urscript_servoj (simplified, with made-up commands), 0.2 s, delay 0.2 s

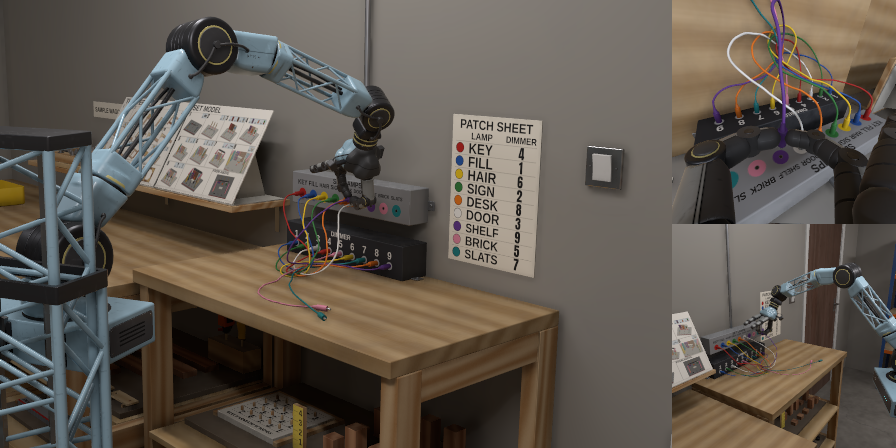R joints 21 36 -12 77 41 64 -106, 839 -267 198, 38 34 -86, 42 77 49, 4, tips 0 -17 157, 30 127 155, 0 11 160, -30 126 155. Torso joints 409. Base. Camera -1297 -1089 573, 91 37 -19, 38 -93 1
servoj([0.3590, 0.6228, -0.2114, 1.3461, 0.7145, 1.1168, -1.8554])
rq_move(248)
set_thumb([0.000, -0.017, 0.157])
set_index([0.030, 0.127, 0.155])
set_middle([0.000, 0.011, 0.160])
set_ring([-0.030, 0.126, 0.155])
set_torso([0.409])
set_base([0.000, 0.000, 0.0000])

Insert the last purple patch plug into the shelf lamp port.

servoj([0.3807, 0.6922, -0.1843, 1.2612, 0.7315, 1.1470, -1.8743])
rq_move(255)
set_thumb([0.000, 0.006, 0.141])
set_index([0.030, 0.129, 0.153])
set_middle([0.000, -0.023, 0.132])
set_base([0.000, 0.000, -0.0002])
